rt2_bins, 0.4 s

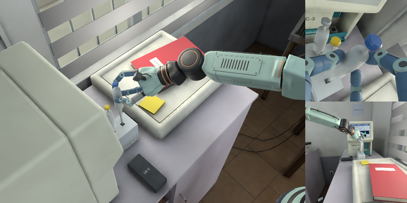R 659 272 254, 63 61 -48, 71 -71 3, 28, tips 0 -27 147, 18 11 145, -16 10 145. Camera 195 601 911, 43 -45 -78, -72 -69 0

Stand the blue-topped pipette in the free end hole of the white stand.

0 127 128 117 128 128 128 232 128 128 128 128 128 128 128 128 128
